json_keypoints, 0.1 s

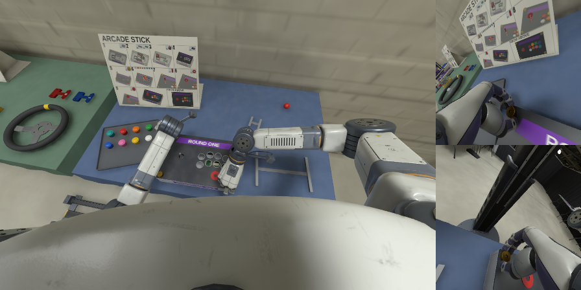R 275 -69 76, 0 0 -100, -88 47 0, 19, tips 15 29 125, 24 64 126, 6 64 126, -10 41 66, -22 39 59. L 531 192 76, 0 0 -100, -82 -57 0, 22, tips 15 -26 124, 24 -64 126, 6 -64 126, -10 -40 64, -21 -39 58. Base. Head -3 62. Camera 114 -3 728, 47 -2 -88, -5 -100 0
{"right": {"points": [275.6, -69.3, 195.6, 292.6, -78.0, 75.6, 257.8, -59.7, 75.7], "thumb": [14.9, 29.4, 125.0], "index": [24.3, 63.7, 125.9], "middle": [6.2, 63.8, 125.8], "ring": [-9.7, 40.6, 65.7], "little": [-21.5, 39.3, 59.2]}, "left": {"points": [530.6, 192.3, 196.0, 513.4, 180.3, 76.0, 548.3, 204.6, 76.1], "thumb": [15.3, -26.5, 123.9], "index": [24.0, -63.6, 125.8], "middle": [6.4, -64.3, 125.7], "ring": [-9.7, -39.9, 63.7], "little": [-21.1, -39.3, 57.8]}, "base": [0.0, 0.0, 0.000], "head": [-0.050, 1.080]}

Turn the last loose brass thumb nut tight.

{"right": {"points": [275.8, -69.6, 195.5, 286.0, -74.8, 75.4, 265.0, -63.6, 75.5], "thumb": [14.9, 31.4, 124.0], "index": [23.3, 61.7, 124.9], "middle": [6.2, 62.8, 124.8], "ring": [-9.7, 40.6, 65.2], "little": [-21.3, 39.4, 59.2]}, "left": {"points": [530.4, 192.1, 195.5, 515.4, 181.9, 75.5, 545.3, 202.7, 75.5], "thumb": [15.3, -32.5, 122.9], "index": [23.9, -60.6, 125.1], "middle": [6.4, -61.6, 125.2], "ring": [-10.0, -40.3, 65.7], "little": [-20.9, -39.4, 59.6]}, "base": [-0.1, -0.1, 0.000]}
